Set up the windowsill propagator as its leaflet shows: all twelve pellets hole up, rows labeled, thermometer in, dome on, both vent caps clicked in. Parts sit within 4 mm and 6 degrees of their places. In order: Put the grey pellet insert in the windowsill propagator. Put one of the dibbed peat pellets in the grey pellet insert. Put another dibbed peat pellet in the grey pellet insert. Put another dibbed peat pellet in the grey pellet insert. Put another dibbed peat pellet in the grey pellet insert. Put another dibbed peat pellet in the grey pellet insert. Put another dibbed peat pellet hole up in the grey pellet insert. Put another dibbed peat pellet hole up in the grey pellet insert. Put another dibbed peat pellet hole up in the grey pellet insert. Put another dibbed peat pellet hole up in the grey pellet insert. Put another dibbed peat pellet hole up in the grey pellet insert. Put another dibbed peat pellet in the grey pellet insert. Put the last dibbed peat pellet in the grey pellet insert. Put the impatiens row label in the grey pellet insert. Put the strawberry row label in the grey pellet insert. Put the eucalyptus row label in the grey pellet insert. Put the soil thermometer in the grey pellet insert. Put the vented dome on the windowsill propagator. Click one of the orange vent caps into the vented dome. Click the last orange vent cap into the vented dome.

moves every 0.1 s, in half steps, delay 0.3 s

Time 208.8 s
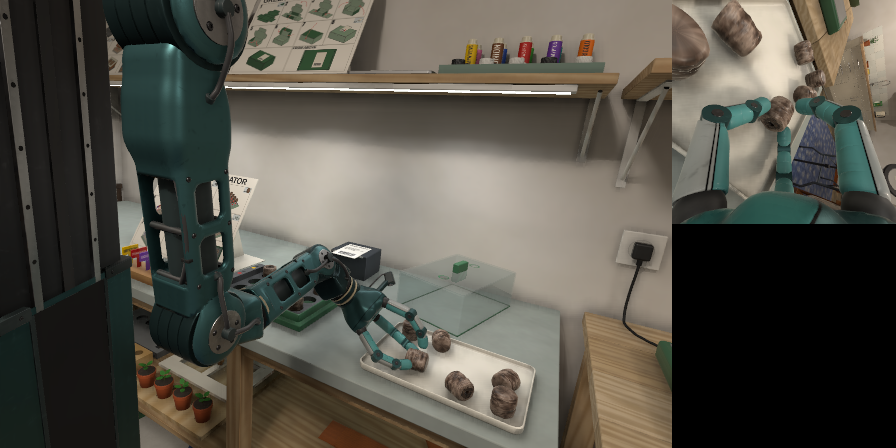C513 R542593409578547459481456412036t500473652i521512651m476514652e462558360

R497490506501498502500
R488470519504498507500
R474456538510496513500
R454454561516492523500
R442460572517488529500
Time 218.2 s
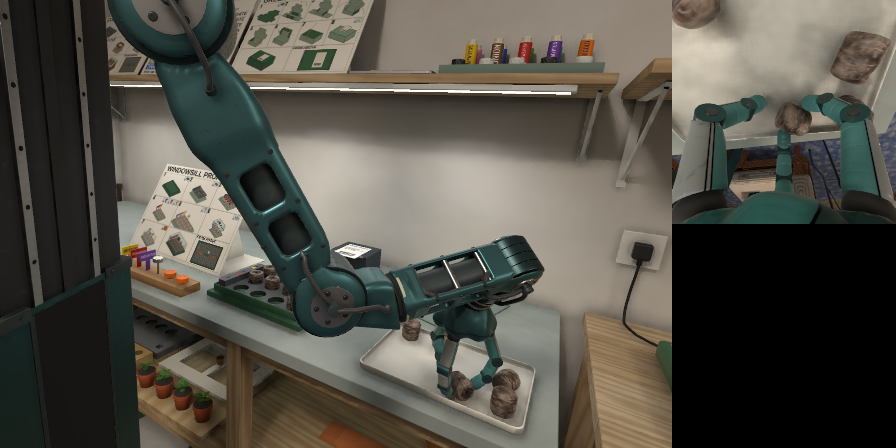C513 R558595394501600500536500407048t500468652i528516652m472516652e500547364

Ri497498500
Rt500503499i497498499m504498499
Rm504498498
Rt500503499i496498499m505497498
hold
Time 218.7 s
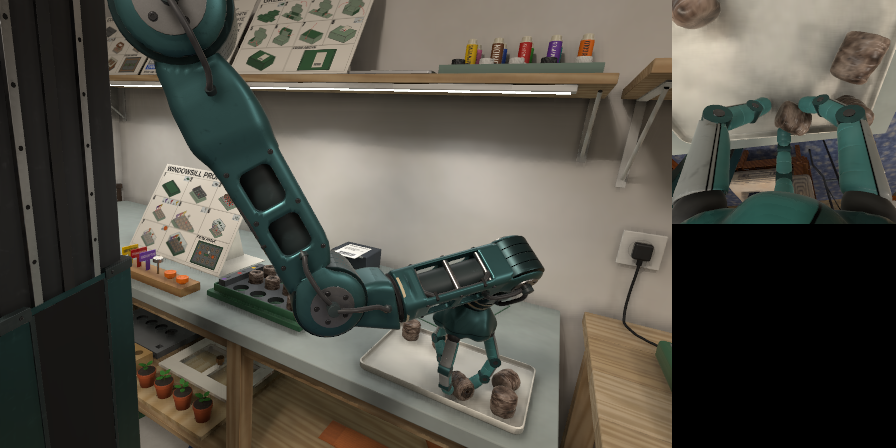C513 R558595394501600500536500407038t500474652i525514652m476514653e500547364

hold
R501496502500508500500
R502494503500518500500t500497501i498499500m500500501
R503494505500526500500i497498500
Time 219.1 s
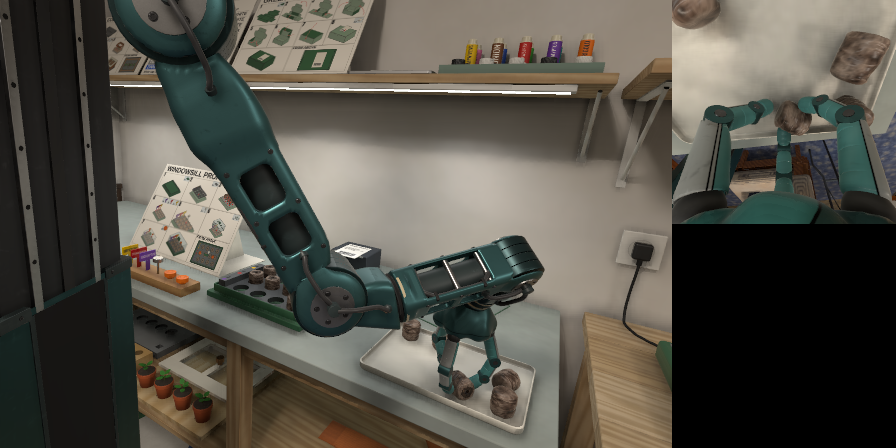C513 R558595394501600500536500407035t500477651i524514652m477513652e500547364

R503498505500532500500
R503500505500536500500m502499500
R505500504500536500500i497498499m503498499
R505500504500534500500
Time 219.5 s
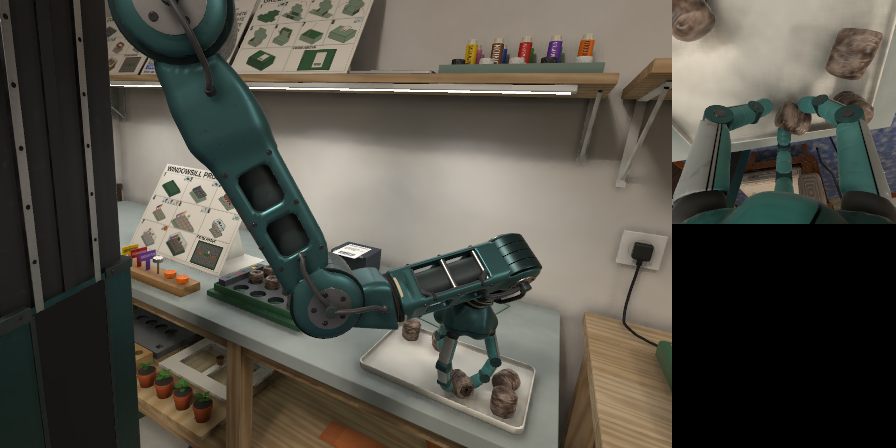C513 R558594395500600500526500403037t500475652i524514653m476514653e499547364

R503498505500534500500
R503500505500534500500i496498499m504498498
R503500505500532500500
R502504503499526498500m504497498
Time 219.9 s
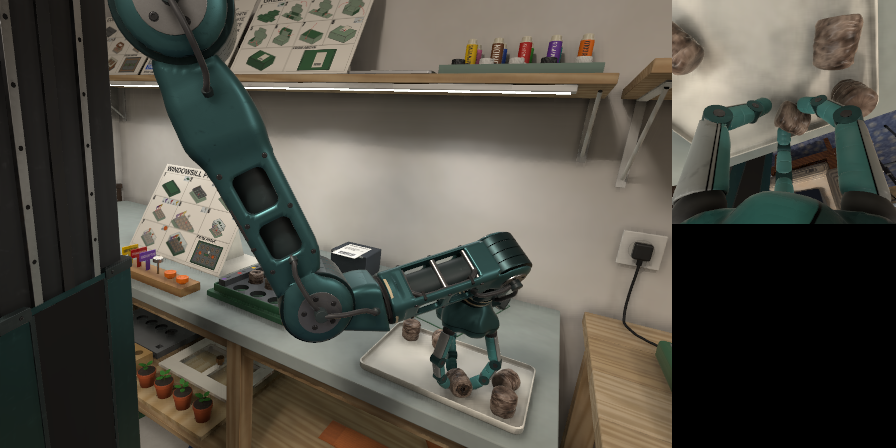C513 R559594396500600500501500400037t500474652i523513653m476514653e496549364

R503506501499520498500t500497500i499499499m502499499
R502506499500512500500t500496500i500500499m500500499
hold
Ri500500499m500500499
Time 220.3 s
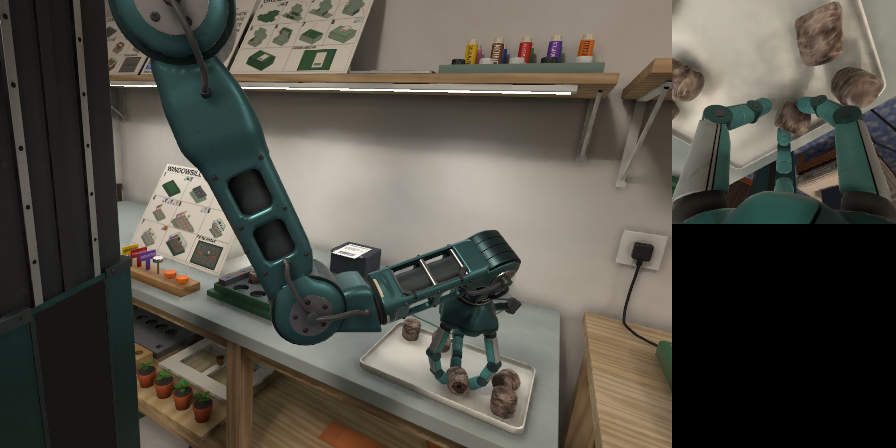C513 R560595397500600500479500402037t500474652i523514653m476514653e493550364

Ri501500499m500500499
hold
Rm499500500
Ri501500500
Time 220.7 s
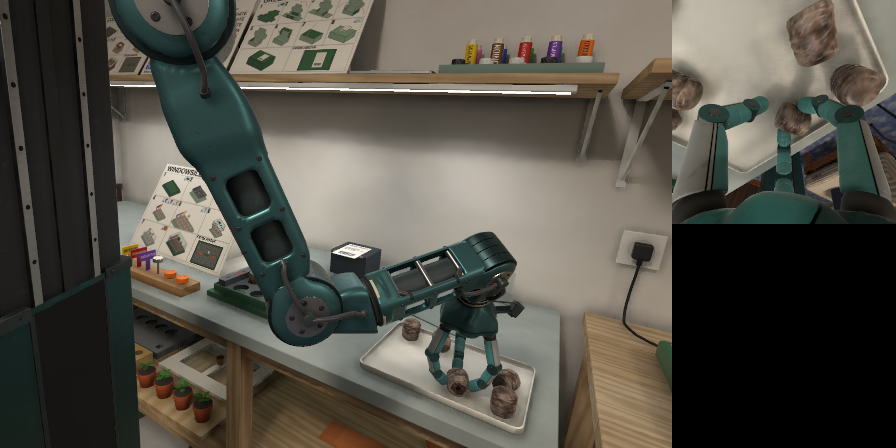C513 R560595397500600500473500404041t500470652i524514652m475514652e493550364

hold
Ri501500501m499500501
R500500500502500499500t500498500i502501501m498501501
R499498498508500498500i502501501
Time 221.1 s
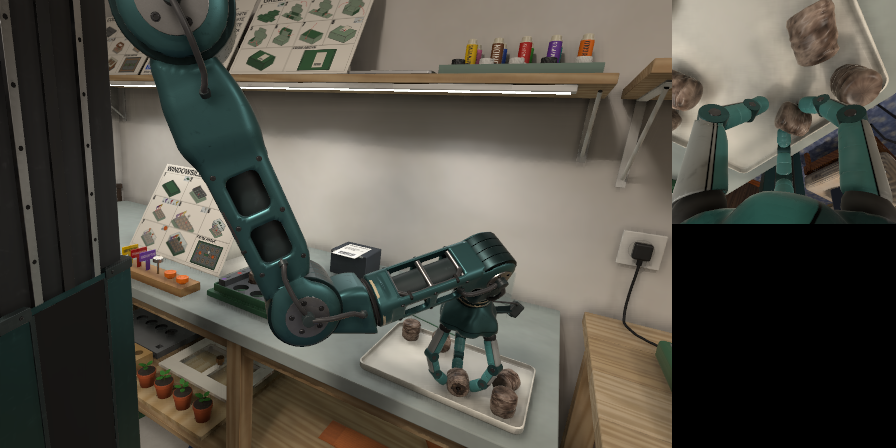C513 R560595397500600500473500404042t500470652i525514652m475514652e493550364

R498498497516500495500
R498496492526500492500m499501500
R498496492532500491500
R497494490536500491500
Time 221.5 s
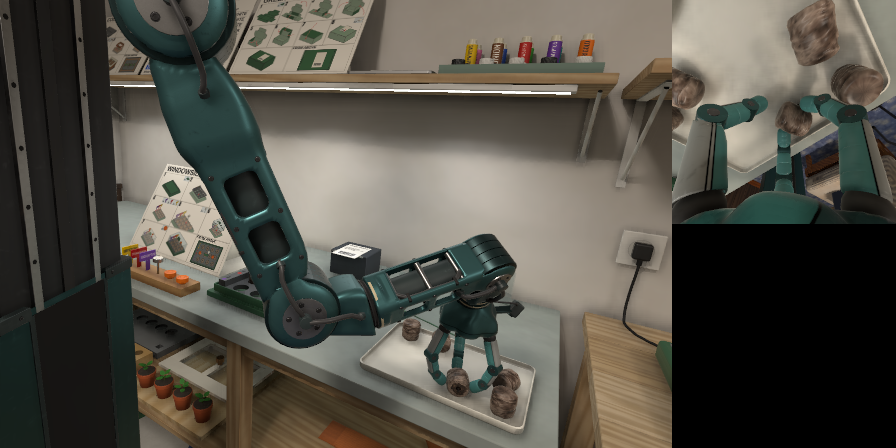C513 R560595397500600502474502404045t500469652i526515652m474515653e492551363

R497494490538500490500
R498496489538500490500
R498500489538500490500
R497500490538500490500
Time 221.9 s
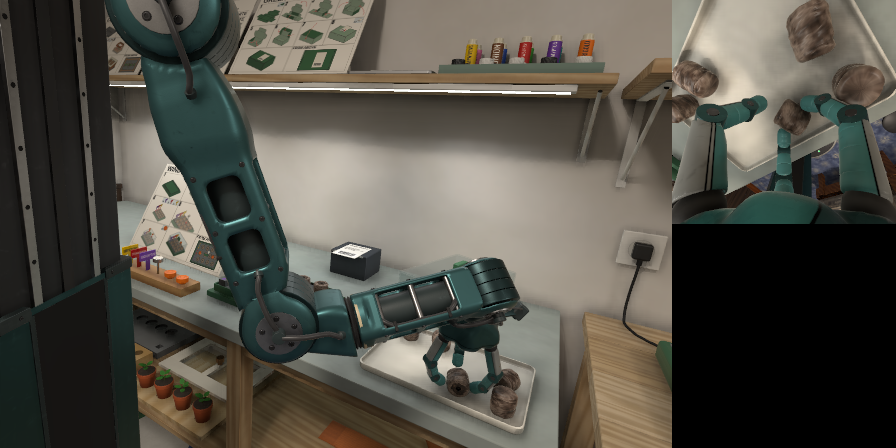C513 R560594396507596526475527407046t500469652i527516653m473516653e487553359

R497500490538500490500
R497500490538500490500
R497502490538500490500
R497502490538500490500
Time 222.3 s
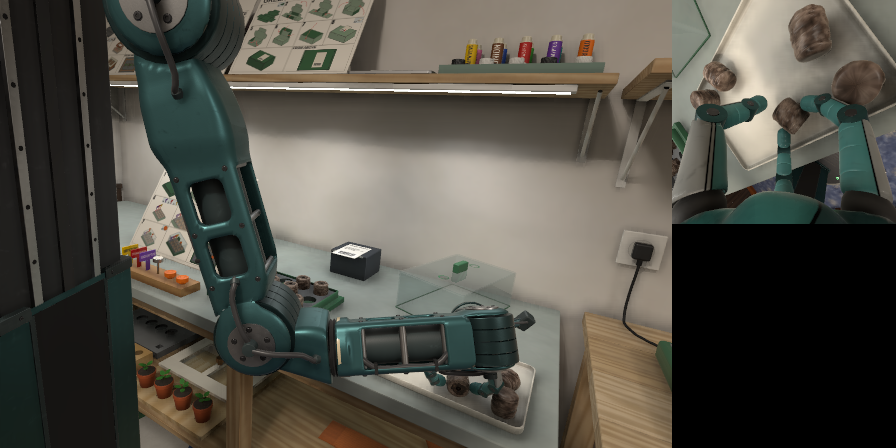C513 R559593395514585551478553418047t500469652i527516653m473516653e482555354

R498502489536500491500
R499504491534500492500
R498504492532500491500
R497502495524500493500
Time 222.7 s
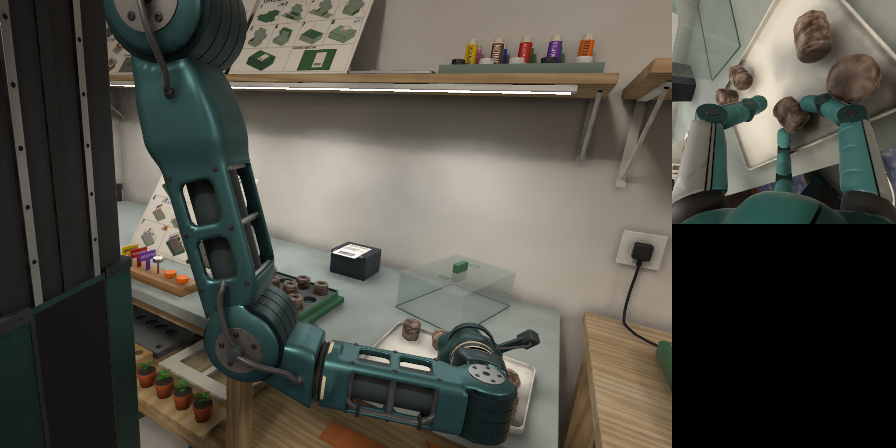C513 R559593393520566572482575436047t500469652i527516653m473516653e480555352

R500500496516500495500
R499502498508500498500
hold
R500502500500498500500
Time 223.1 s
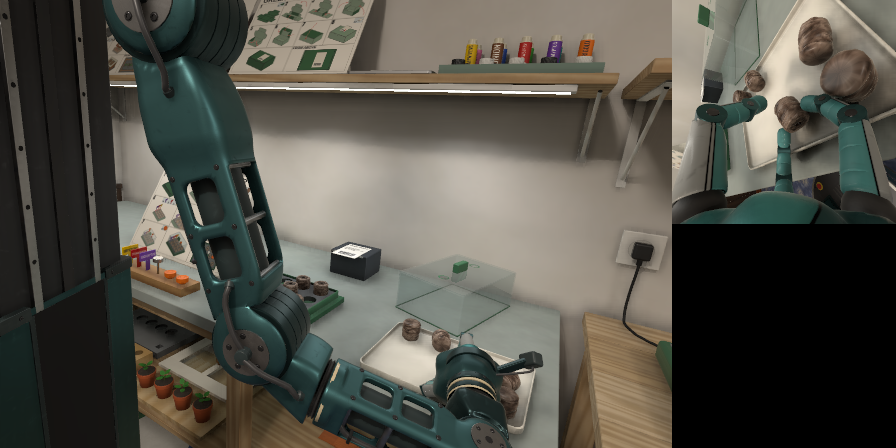C513 R559593392523549584487587452046t500469652i527516653m473516652e483554350

hold
Rm498501500
hold
hold
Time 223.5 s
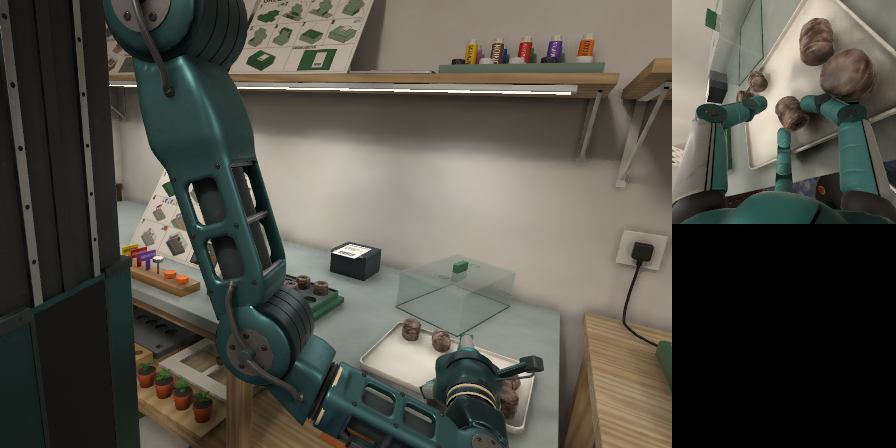C513 R559593392523547585488588455046t500469652i527516653m474515652e485554349

R500504500
R502504499t500503500i497498500m501500501
Rt500505500i495497500m503498501
hold
Ri497498499m503498499
Rt500502499i496498498m504498498
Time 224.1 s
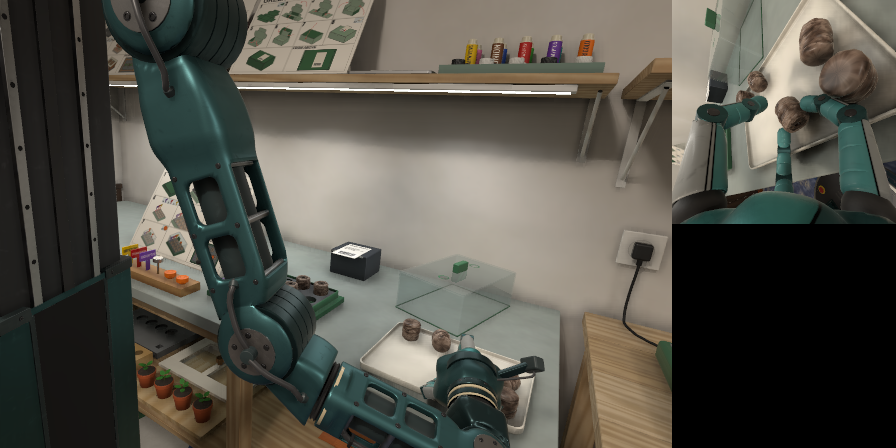C513 R559593392523547585487588455044t500470652i526515653m474515652e485553349

hold
hold
hold
R492484514496496500500
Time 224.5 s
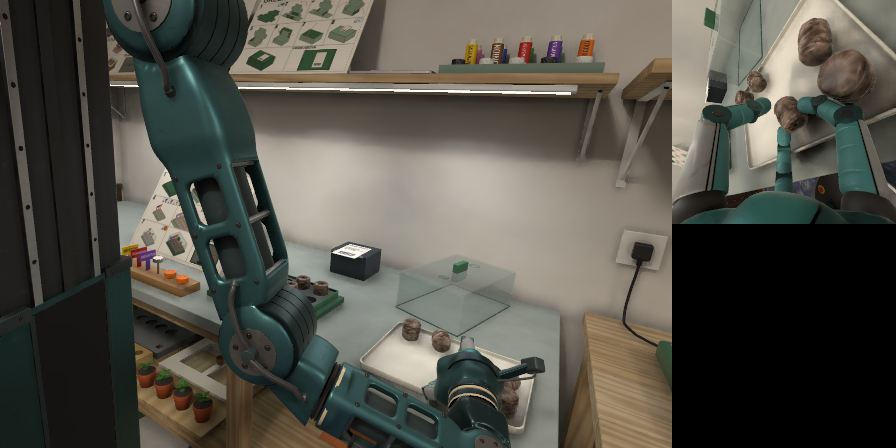C513 R559593391523547585487588455037t500474652i524514652m476514652e485553349

R480466530488492503500
R459462553479486503500
R443468570471482505500
R435474579468480505500
R432476578468478505500
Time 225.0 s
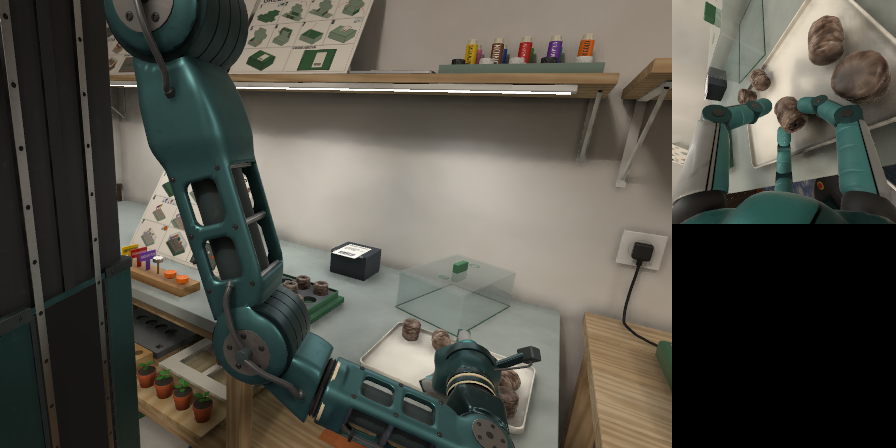C513 R558591393521549584488587452037t500475651i523514652m476514652e482554350

R430478575467478503500
R429478573467478503500
R426478572468478500500
R424478569468476500500
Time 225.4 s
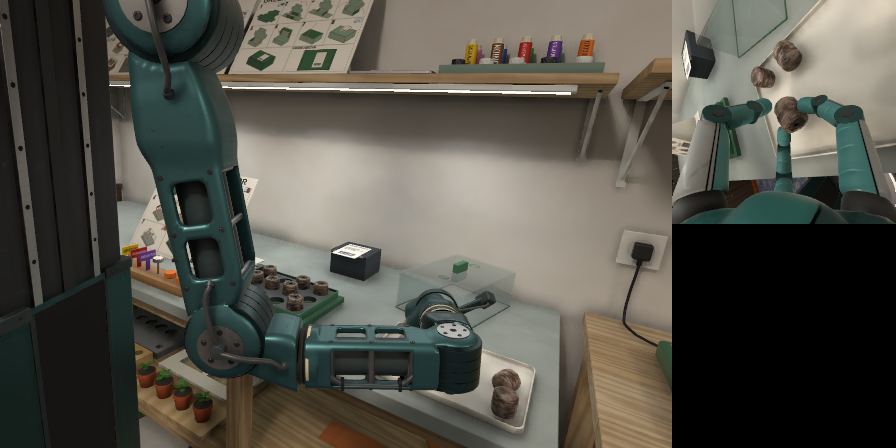C513 R544585409507569572494572431037t500475651i523514652m476514652e473557355

R423478567468476497500
R422478566467476496500
R419480563467476496500
R418478561469476495500
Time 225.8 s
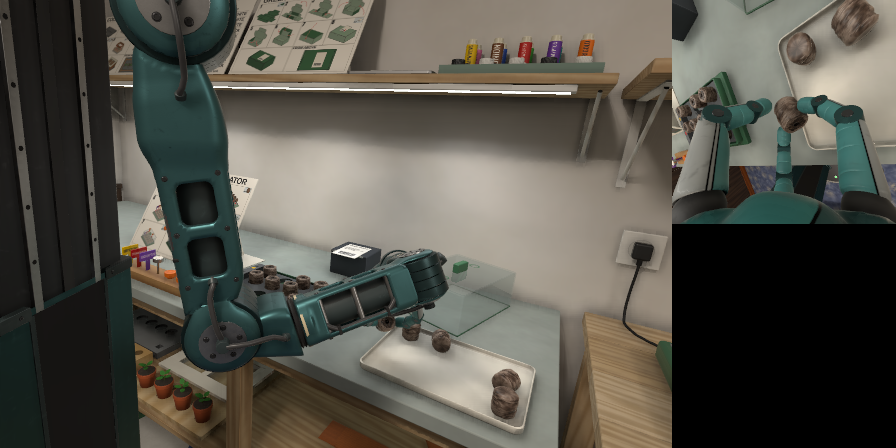C513 R530582422498583556504556417037t500475651i523514652m476514652e470557359

R417478560468476493500
R416480558470476492500
R412482555469476490500
R410484552469478490500
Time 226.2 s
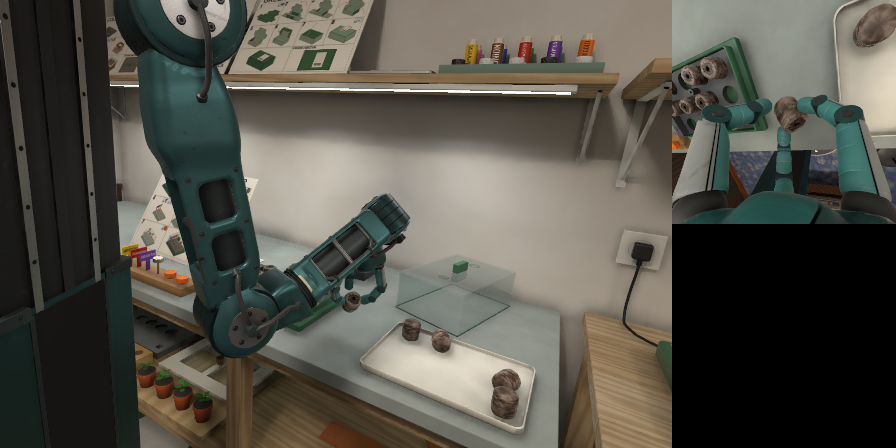C513 R512577436493595531522531408037t500475651i523514652m476514652e472556365

R409488550470478487500
R410500547471478486500
R411522542473478485500
R417544536474482487500
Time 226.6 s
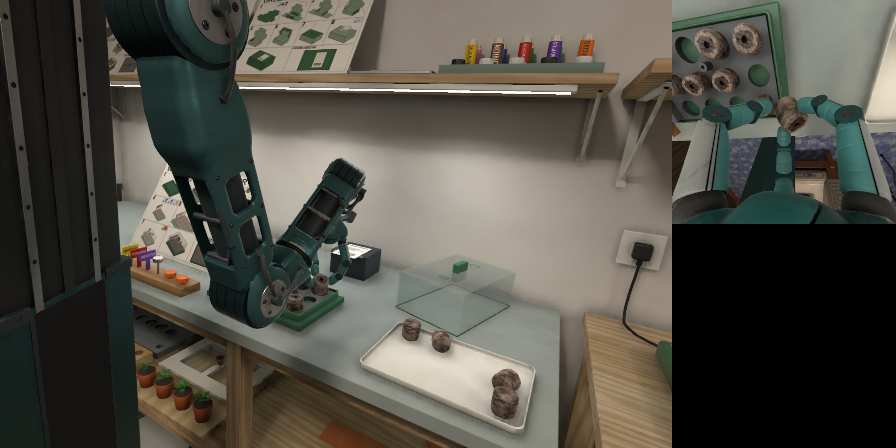C513 R494574447497600507539508408037t500475651i523514652m476514652e473553379

R439554526482486489500
R463550516489492493500
R485530506496496498500
hold
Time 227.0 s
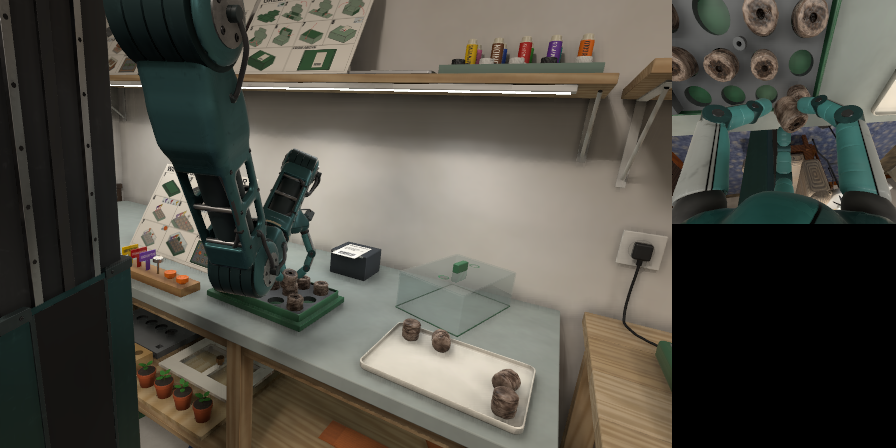C513 R476578455508599487552485416037t500475651i523513652m476514652e467549391

hold
hold
hold
R499512498
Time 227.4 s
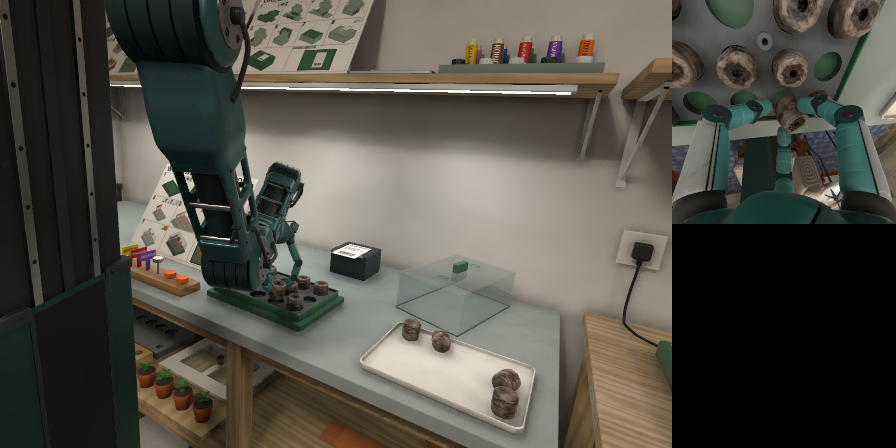C513 R471585457512598482554478419037t500475651i523513652m476514652e465549393

R498524497
R497524499504500502500
R495518503507500505500
R497510506511500507500
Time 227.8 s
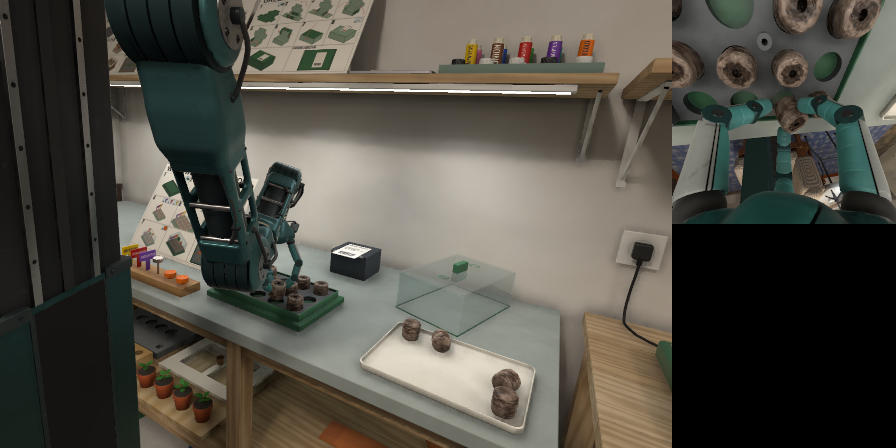C513 R471585457512598483554479419037t500475651i523513652m476514652e465549392

R497506506511500507500
R498504504t500499500i498499499m502499499
Rt500497501i501501500m499500500
Rt500495501i503502500m498501500
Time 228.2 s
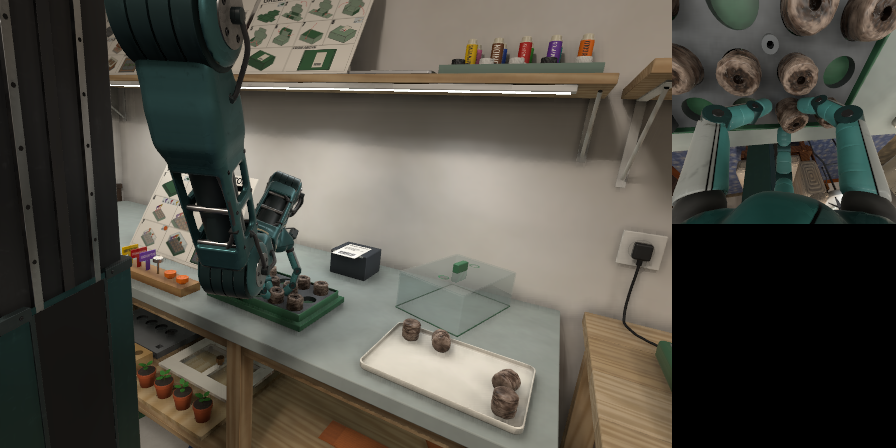C513 R470589458509599487555484418037t500475651i523513652m476514652e465550389

Ri503502501m498501501
Rm498501500
hold
hold
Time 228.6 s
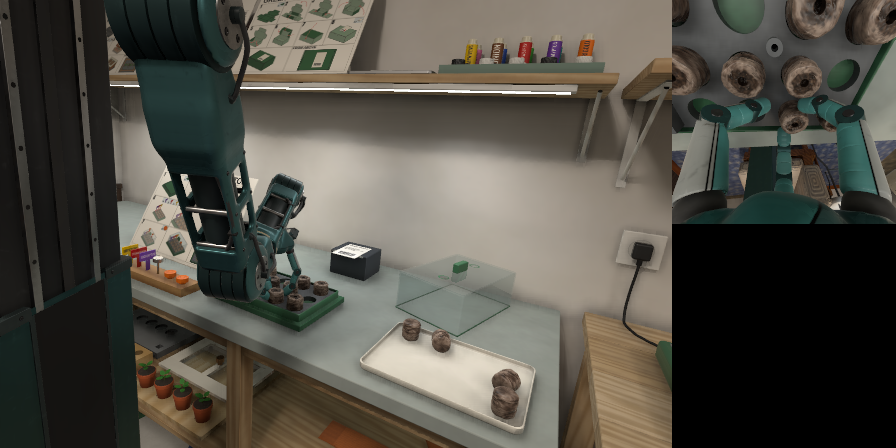C513 R470590459507599490555488417040t500472652i524514652m475514652e465551388

R500472500
R506446499501502497500t500497500i502501500m498501500
R536442491499508491500m498501500
R569458476497516483500i502501500
R595478468496522477500
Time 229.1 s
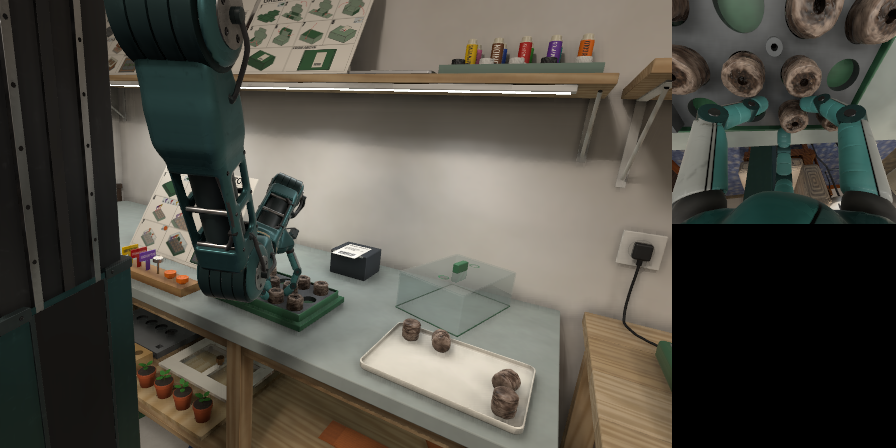C513 R470588459507599489555487417045t500470652i526515653m473515652e465551389

R604494468496526472500
R606500467495526471500
R606500467495526471500
R607502469496524472500
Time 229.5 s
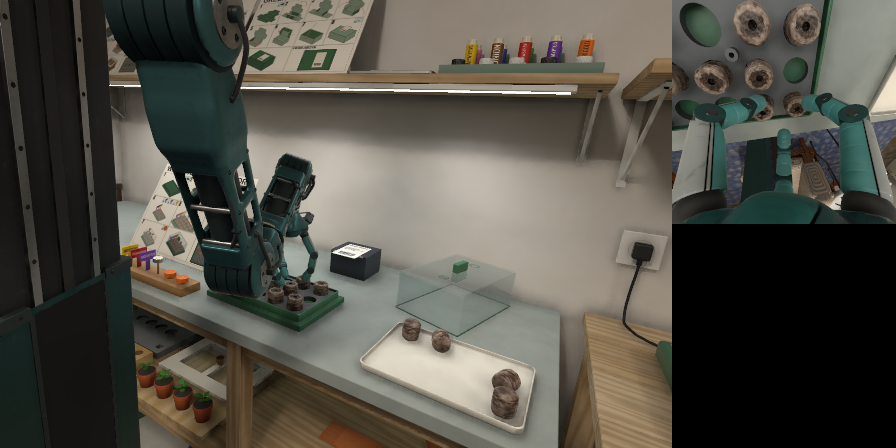C513 R482579455516598488545482413049t500467652i528516653m472516652e467550390

R608502468496524472500
R607502466495526471500
R607502469496526470500
R607502469496524470500
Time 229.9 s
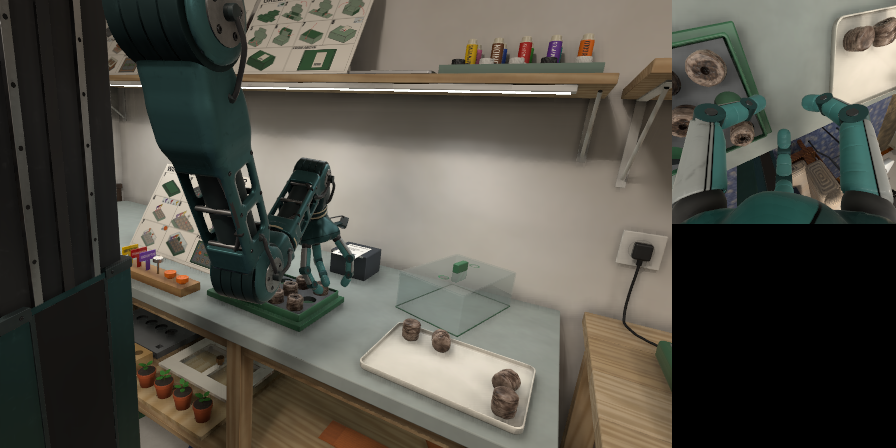C513 R505579448532593480523472407050t500467652i529516653m472516652e471551388

R607502469496524470500
R605504470496524472500
R597508472497522474500
R568524482498516480500
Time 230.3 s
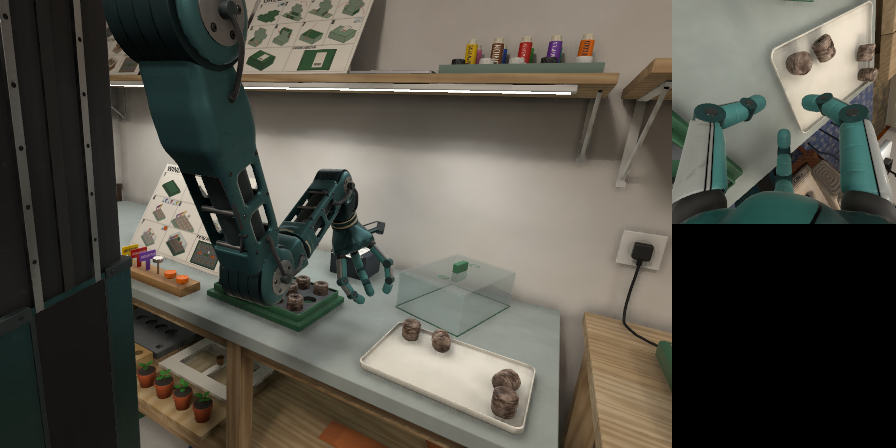C513 R527579441545584470500467406050t500467652i529516653m472516652e475550387

R532540491
R508532498
R500514500501500497500
hold
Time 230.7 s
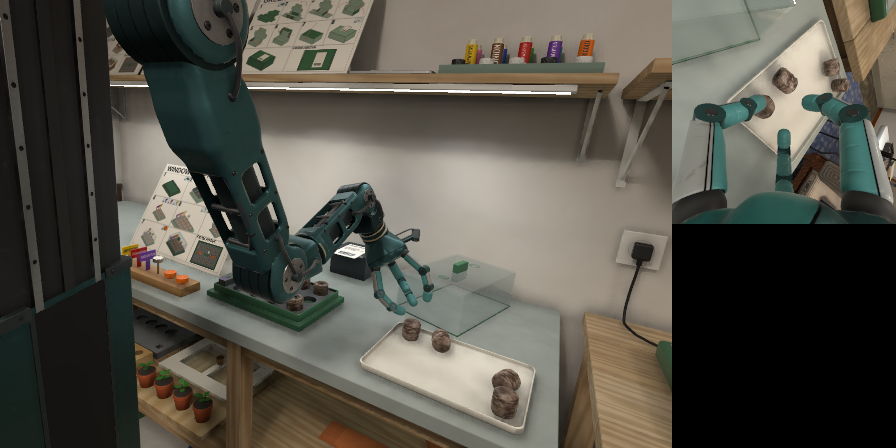C513 R547581435553575460480466408050t500467652i529516653m472516652e479549387

hold
hold
R501512502
R501522502501500502500
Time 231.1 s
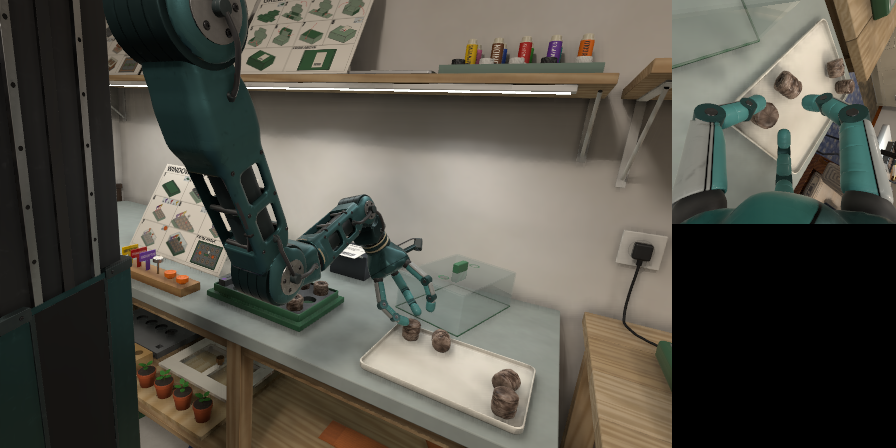C513 R548585434554574460478466408050t500467652i529516653m472516652e479550386

R501526502
R501522502
R500514500
hold
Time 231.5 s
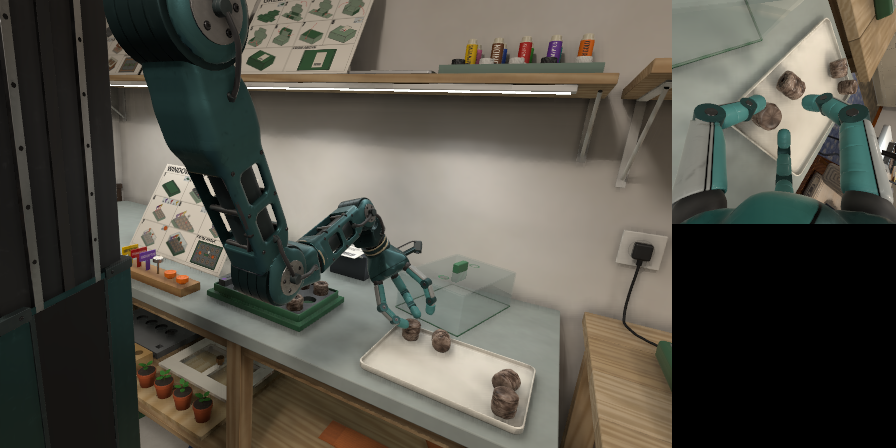C513 R548587435554574460478466408050t500467652i529516653m472516652e479550386

hold
R500500500t500503500i497498499m502499500
Rt500505500i495497499m504498500
Ri495497500
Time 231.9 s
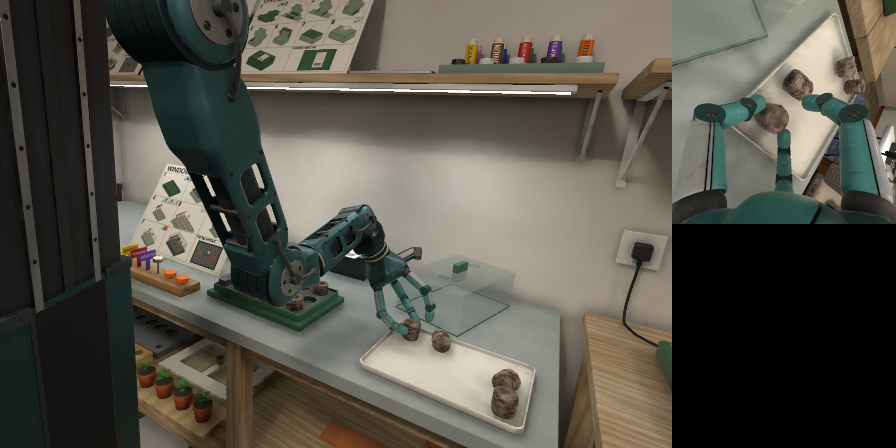C513 R548590435553575460478467408050t500467652i529516653m472516652e479550386

Rt500505500i496498500m504498500
Rt500501500i499499500m501499500
Rt500503499i497498499m504498499
hold
Rt500504499i497498499m505497499
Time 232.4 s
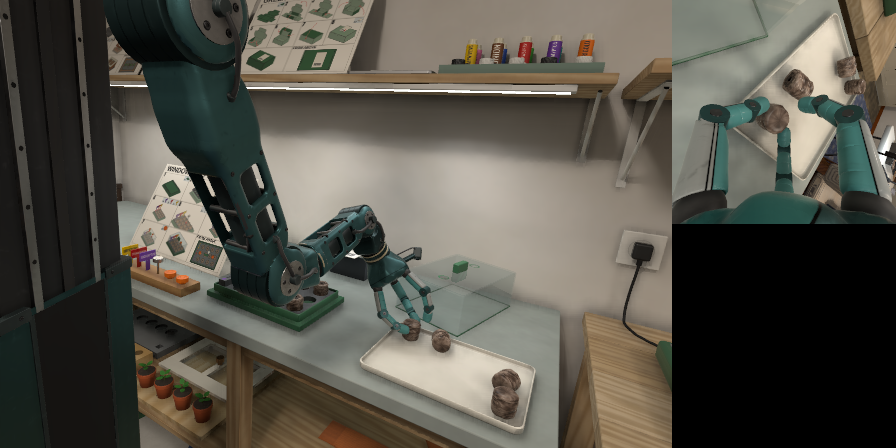C513 R548591435553575460478467408039t500472653i523513652m475514652e479550386

hold
hold
R502494499504498507500
R502490496511500515500
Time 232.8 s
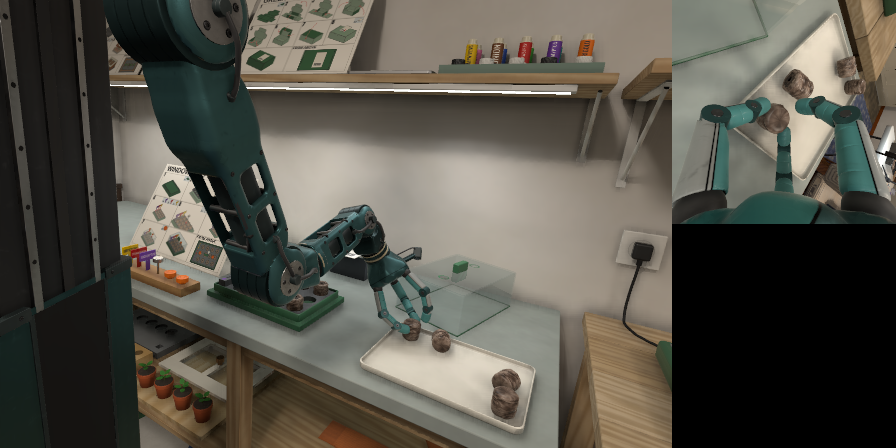C513 R548591435553575460478467408037t500473652i521512652m476514652e479550386

R503490494517502522500
R503496489519504526500
R502498487523504528500
R501502486524506530500
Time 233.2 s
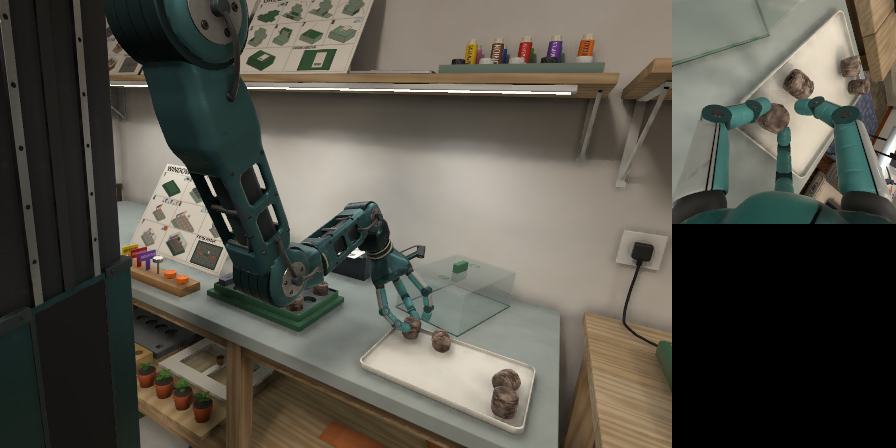C513 R548589435548580464480470407036t500473652i520512651m476514653e480550385

R500504484523506533500
R501504486525506532500
R501504486524506530500
R498506485524506530500
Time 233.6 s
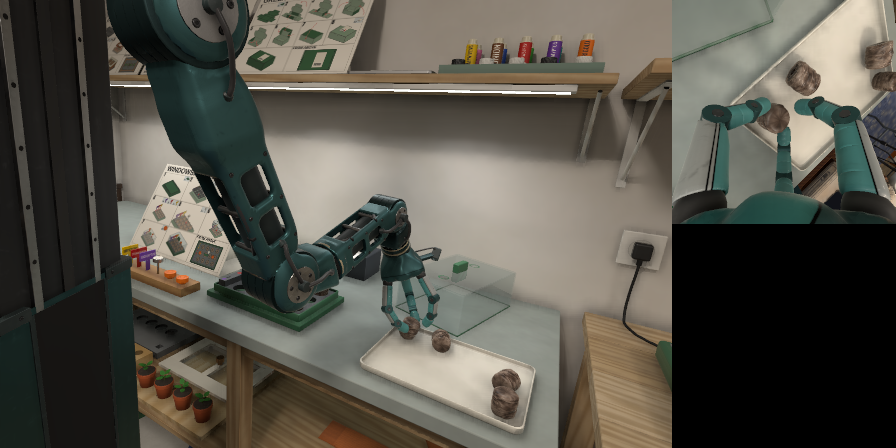C513 R548590432529593477482482403035t500473652i520512651m476514653e483550382

R498506485524506530500
R499508487525506527500
R505508485519504521500
R509512483513502515500
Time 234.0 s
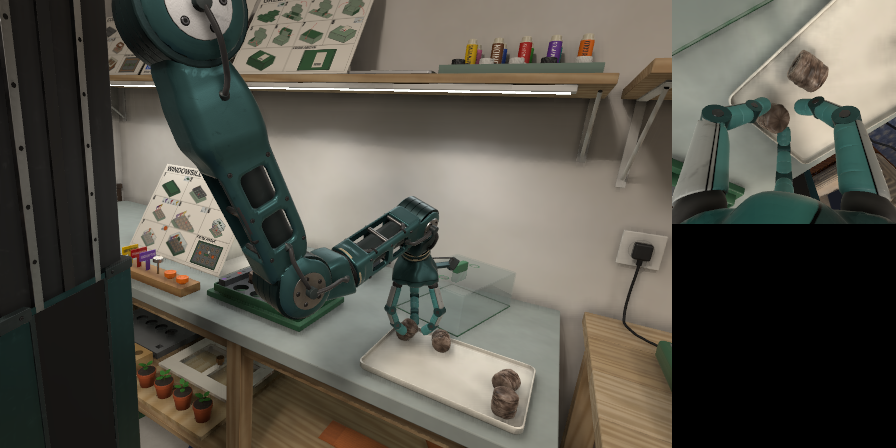C513 R547591430508599493481495402035t500473652i520512651m476514653e488549378

R515518482
R517524481t500502500m503498499
R512516489t500501500m501499500
R504506495t500499500m499500500
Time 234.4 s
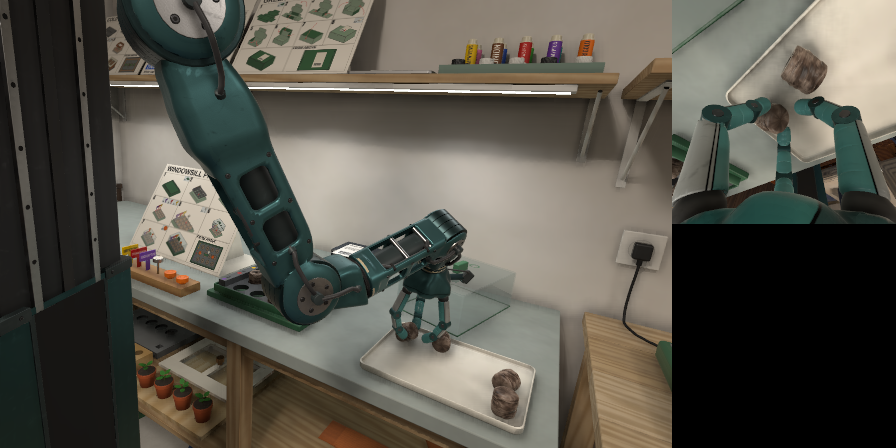C513 R548593427493600506479505402035t500473652i520512651m476514653e491549374

Rt500498500i501501500m499501500
Rt500498500i502501500m498501500
Rt500498500
Rt500499500i502501500
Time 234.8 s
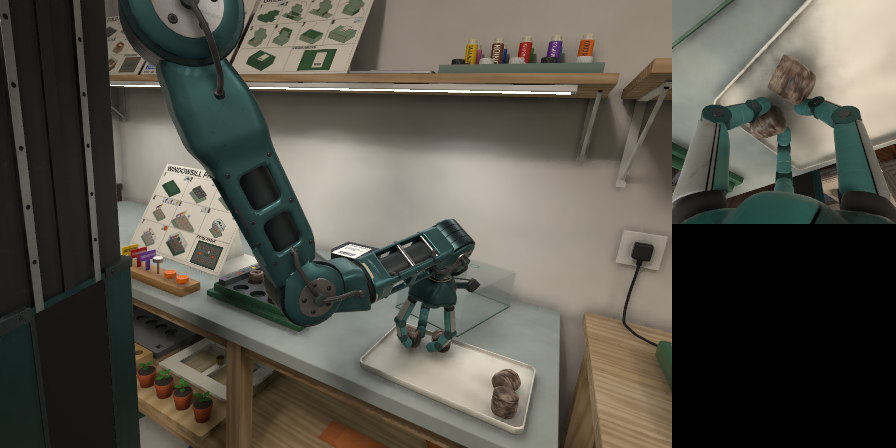C513 R550596425493600506479504402037t500472653i520512651m475514653e493549373

Ri503502501
Ri503502501
Ri503502501
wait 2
R499498503494500494500t500498499i503501500m499501499
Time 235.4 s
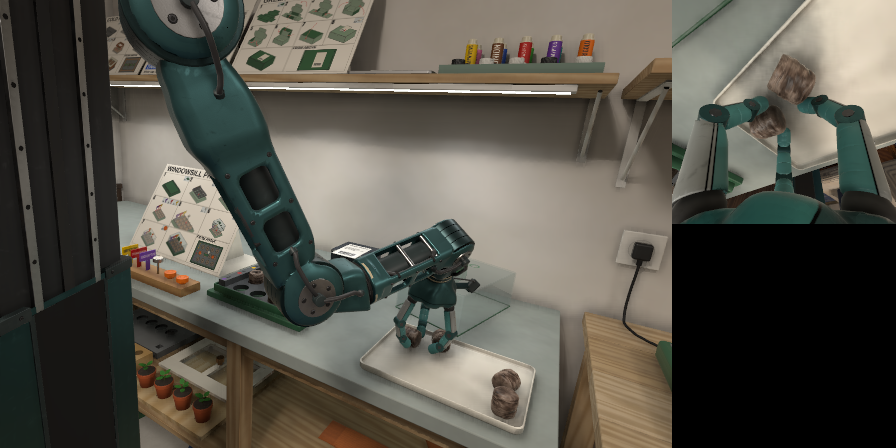C513 R550596425494600506479504402042t500470653i524514652m474515653e492549373

R498496504489500488500
R494496506483500482500t500498500m499501500
R492496507480500477500
R491496508475500473500
R491494508475500473500
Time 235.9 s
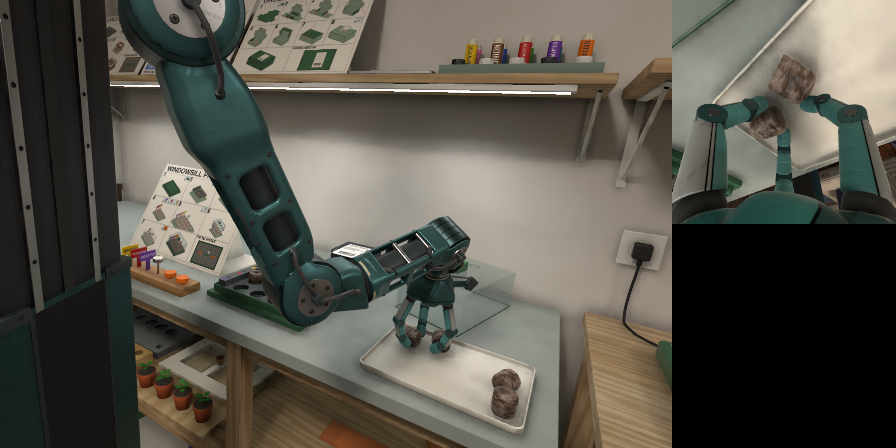C513 R550595425497600502479501402046t500469652i527515652m473515652e491549374

R491496508475500473500
R493496508475500473500
R492498509474500471500
R491498508474500471500
